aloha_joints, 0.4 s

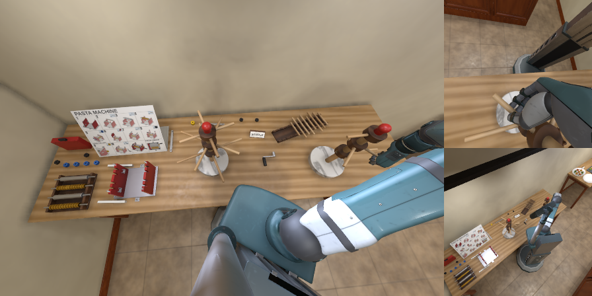R joints 32 38 92 50 164, 539 -313 1099, 58 -17 -80, -76 23 -60, 6, tips 16 35 124, 25 56 125, 6 56 125. Torso joints 807. Base. Camera -6 199 1737, 38 19 -90, 45 -89 0
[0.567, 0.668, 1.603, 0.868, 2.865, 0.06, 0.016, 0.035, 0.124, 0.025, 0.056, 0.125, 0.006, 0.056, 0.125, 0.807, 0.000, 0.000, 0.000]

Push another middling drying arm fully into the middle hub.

[0.569, 0.676, 1.590, 0.873, 2.829, 0.00, 0.015, 0.047, 0.120, 0.023, 0.050, 0.123, 0.006, 0.051, 0.123, 0.807, 0.000, 0.000, 0.000]
